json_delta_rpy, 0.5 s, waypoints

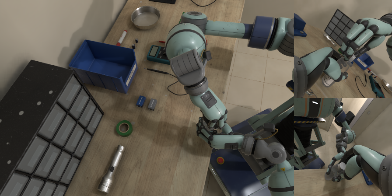R 443 -132 136, 0 0 -100, -24 97 0, 22, tips 15 29 124, 24 68 125, 6 64 125, -10 40 66. L 440 -149 78, -1 -95 -30, -100 1 0, 18, tips 16 -29 123, 24 -61 124, 5 -63 124, -10 -43 56. Camera 672 58 771, -11 -48 -87, -90 42 -12

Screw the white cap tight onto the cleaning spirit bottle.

{"right": {"position": {"x": -0.8, "y": -1.8, "z": -2.0}, "rotation": {"roll": -0.4, "pitch": 0.1, "yaw": -43.5}, "grip": 0.01, "thumb": {"thumb_x": 3.5, "thumb_y": 34.3, "thumb_z": -13.9}, "index": {"index_x": -2.0, "index_y": -17.7, "index_z": -5.0}, "middle": {"middle_x": -1.0, "middle_y": -17.7, "middle_z": -8.1}, "ring": {"ring_x": 0.0, "ring_y": 0.0, "ring_z": -3.0}}, "left": {"position": {"x": 0.2, "y": -1.3, "z": -3.4}, "rotation": {"roll": 0.4, "pitch": 0.2, "yaw": 0.3}, "grip": 0.03, "thumb": {"thumb_x": -1.5, "thumb_y": -18.4, "thumb_z": -5.7}, "index": {"index_x": -1.1, "index_y": 5.8, "index_z": -1.7}, "middle": {"middle_x": 0.2, "middle_y": 12.9, "middle_z": -6.7}, "ring": {"ring_x": 0.0, "ring_y": 0.9, "ring_z": 0.4}}}
